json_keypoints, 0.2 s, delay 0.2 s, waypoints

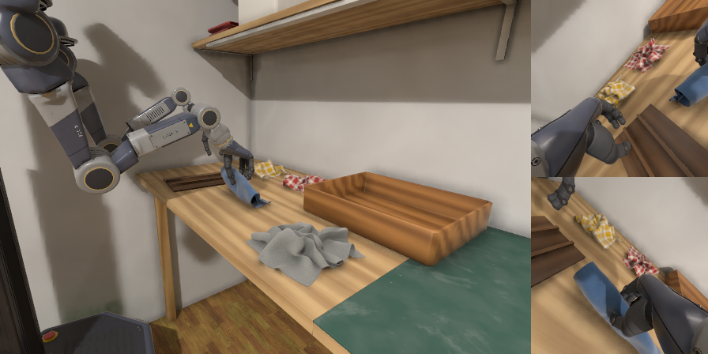R 549 -69 818, 0 0 -100, 97 25 0, 11, tips 15 32 124, 21 58 126, 4 57 126, -12 56 121, -27 52 109. L 553 171 868, 0 -1 -100, -99 13 -1, 30, tips 15 -24 124, 24 -69 126, 7 -69 125, -10 -40 66, -22 -39 59. Base. Camera 226 -893 1070, 44 86 -27, 89 -46 1
{"right": {"points": [548.2, -68.9, 937.8, 533.7, -72.6, 817.7, 563.6, -64.9, 817.9], "thumb": [15.2, 31.6, 124.5], "index": [20.9, 57.8, 126.0], "middle": [3.7, 57.2, 125.9], "ring": [-12.1, 55.8, 120.6], "little": [-27.4, 52.4, 109.1]}, "left": {"points": [552.3, 171.6, 988.1, 528.2, 174.0, 868.0, 577.5, 167.4, 868.2], "thumb": [14.8, -24.4, 124.4], "index": [23.7, -69.1, 125.5], "middle": [6.5, -69.3, 125.0], "ring": [-9.8, -40.4, 66.1], "little": [-21.7, -39.3, 59.2]}, "base": [0.0, 0.0, 0.000]}

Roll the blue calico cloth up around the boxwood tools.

{"right": {"points": [547.1, -68.0, 938.3, 538.6, -70.6, 818.2, 559.1, -65.2, 818.5], "thumb": [16.1, 44.6, 120.5], "index": [20.9, 48.9, 123.1], "middle": [4.1, 51.9, 123.6], "ring": [-12.1, 55.9, 121.4], "little": [-27.2, 52.9, 108.9]}, "left": {"points": [552.0, 172.0, 987.8, 528.0, 174.4, 867.6, 577.7, 168.2, 868.0], "thumb": [15.0, -24.1, 124.4], "index": [23.7, -68.2, 125.5], "middle": [6.5, -69.4, 125.0], "ring": [-9.8, -40.4, 66.2], "little": [-21.1, -39.8, 58.1]}}
